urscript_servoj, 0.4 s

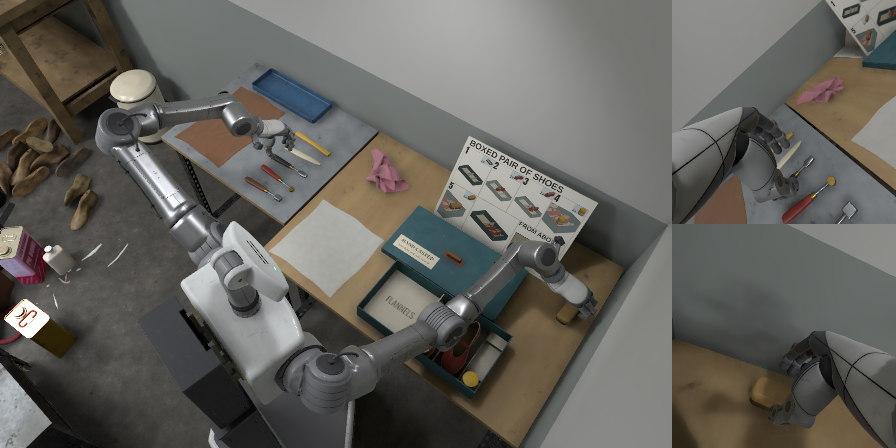R joints 61 15 3 37 -33 -83 94, 843 -444 59, 26 -15 -95, 5 -98 17, 55, tips 13 15 134, 25 86 135, 6 87 136, -12 87 132. L joints 36 124 -51 114 -71 32 -171, 469 493 194, 1 0 -100, -100 0 -1, 45, tips 14 -20 134, 25 -81 135, 6 -81 135, -11 -82 131. Torso joints 632. Base. Camera -61 -541 1493, 31 45 -84, 78 -63 -4
servoj([1.0590, 0.2631, 0.0448, 0.6495, -0.5695, -1.4484, 1.6320]) # right
rq_move(120) # right
set_thumb([0.013, 0.015, 0.134]) # right
set_index([0.025, 0.086, 0.135]) # right
set_middle([0.006, 0.087, 0.136]) # right
set_ring([-0.012, 0.087, 0.132]) # right
servoj([0.6205, 2.1598, -0.8949, 1.9870, -1.2374, 0.5537, -2.9843]) # left
rq_move(143) # left
set_thumb([0.014, -0.020, 0.134]) # left
set_index([0.025, -0.081, 0.135]) # left
set_middle([0.006, -0.081, 0.135]) # left
set_ring([-0.011, -0.082, 0.131]) # left
set_torso([0.632])
set_base([0.000, 0.000, 0.0000])

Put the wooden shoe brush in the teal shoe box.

servoj([1.0725, 0.2654, 0.0303, 0.5587, -0.5635, -1.3838, 1.6812]) # right
rq_move(119) # right
set_ring([-0.011, 0.087, 0.132]) # right
set_thumb([0.014, -0.019, 0.134]) # left
set_index([0.025, -0.082, 0.135]) # left
